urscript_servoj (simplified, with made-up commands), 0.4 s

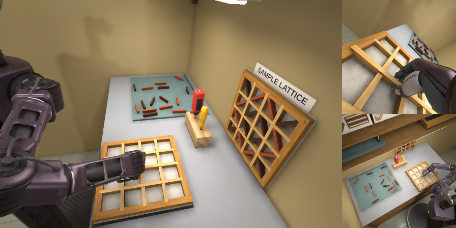R joints 82 139 -113 118 127 -46 -84, 140 -423 31, 5 1 -100, 81 59 4, 7, tips 13 28 105, 21 48 106, 6 49 105, -9 36 47, -18 35 43. Torso joints 633. Base. Camera -169 -704 614, 72 33 -61, 45 -89 5
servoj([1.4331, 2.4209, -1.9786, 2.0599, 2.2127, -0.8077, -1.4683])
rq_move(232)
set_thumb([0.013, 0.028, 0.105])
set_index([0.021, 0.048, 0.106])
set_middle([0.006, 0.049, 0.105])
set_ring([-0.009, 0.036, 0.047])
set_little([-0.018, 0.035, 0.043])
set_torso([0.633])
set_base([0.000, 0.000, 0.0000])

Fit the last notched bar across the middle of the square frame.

servoj([1.4429, 2.4181, -1.9962, 2.0542, 2.2087, -0.8019, -1.4769])
rq_move(228)
set_thumb([0.013, 0.027, 0.105])
set_index([0.021, 0.050, 0.106])
set_middle([0.006, 0.051, 0.105])
set_base([0.000, 0.000, 0.0002])
